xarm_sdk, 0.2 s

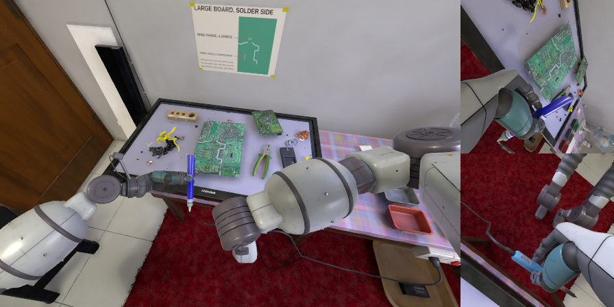R 404 -58 698, 65 -12 -75, -75 1 -66, 13, tips 19 42 152, 31 74 154, 6 76 155. L 566 151 753, 2 -100 -1, -57 -2 82, 19, tips 21 -40 153, 29 -80 155, 6 -77 155. Base. Head 0 52. Camera 228 -1 1323, 62 0 -78, 0 -100 0
right.set_servo_cartesian([404.3, -58.4, 698.5, -138.8, -4.8, -95.2])
right.set_gripper_position(91)
right.move_thumb(19.3, 42.2, 152.5)
right.move_index(30.6, 74.5, 154.3)
right.move_middle(6.1, 76.1, 154.8)
left.set_servo_cartesian([566.2, 150.9, 753.3, 90.9, -34.9, 0.5])
left.set_gripper_position(134)
left.move_thumb(20.8, -39.5, 152.9)
left.move_index(29.4, -80.2, 154.7)
left.move_middle(6.0, -77.2, 154.9)
base.move(0.0, 0.0, 0.0)
head.move(-0.1, 51.7)

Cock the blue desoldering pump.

right.set_servo_cartesian([381.3, -29.3, 660.2, -139.4, -3.1, -96.3])
right.set_gripper_position(0)
right.move_thumb(21.6, 70.9, 141.2)
right.move_index(29.5, 55.7, 147.1)
right.move_middle(6.1, 65.5, 150.2)
left.set_servo_cartesian([538.9, 138.9, 728.1, 90.5, -26.5, -0.3])
left.set_gripper_position(29)
left.move_thumb(20.4, -54.6, 148.2)
left.move_index(29.3, -72.2, 152.5)
left.move_middle(6.4, -70.0, 152.0)
base.move(-0.1, 0.0, 0.0)
